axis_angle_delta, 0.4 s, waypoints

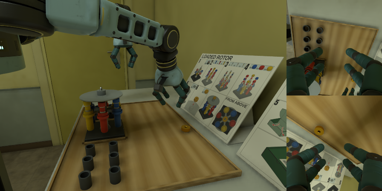R 654 -130 126, 28 33 -90, -75 66 1, 38, tips 18 -27 131, 19 27 131, -19 26 131, -19 -26 131. L 517 127 228, 0 0 -100, 99 14 0, 44, tips 18 30 131, 19 -30 131, -19 -30 131, -19 30 131. Base. Camera 449 -638 301, 19 94 -28, 98 -21 -3

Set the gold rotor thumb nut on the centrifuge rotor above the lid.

right position: 5.3 -1.7 -6.4; rotation: 0.13 -0.21 -0.97 25.9; gripper: 3.8; thumb: 0.0 0.0 0.0; index: 0.0 0.0 0.0; middle: 0.0 0.0 0.0; ring: 0.0 0.0 0.0
left position: 0.0 0.0 0.0; thumb: 0.0 0.0 0.0; index: 0.0 0.0 0.0; middle: 0.0 0.0 -0.1; ring: 0.0 0.0 0.0
